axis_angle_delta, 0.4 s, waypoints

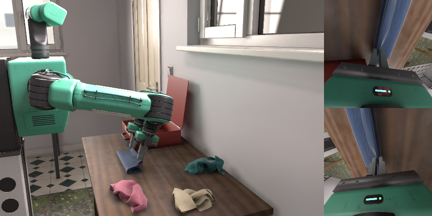R 461 -44 57, -35 0 -94, 94 0 -35, 8. L 460 120 57, -35 0 -94, -94 -1 35, 8. Base. Camera 130 -1332 618, 32 92 -23, 94 -33 -2

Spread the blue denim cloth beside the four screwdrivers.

right position: 1.3 0.0 -0.9; rotation: 0.00 1.00 0.01 1.8; gripper: 0.8
left position: 1.2 0.0 -0.9; rotation: -0.16 0.99 0.02 1.4; gripper: 0.8
base: 0.0 0.0 0.0
